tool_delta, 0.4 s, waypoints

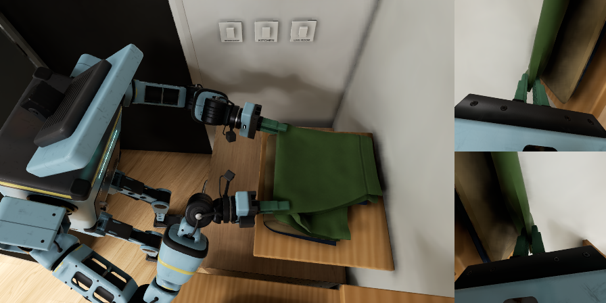R 70 679 236, 99 13 4, 13 -99 -2, 8. L 90 676 468, 95 13 -30, -13 99 2, 12. Base. Camera 1817, -9 86 51, 99 10 0

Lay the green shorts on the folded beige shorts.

R502489489503500500492 L502512488498500500494 B500500500
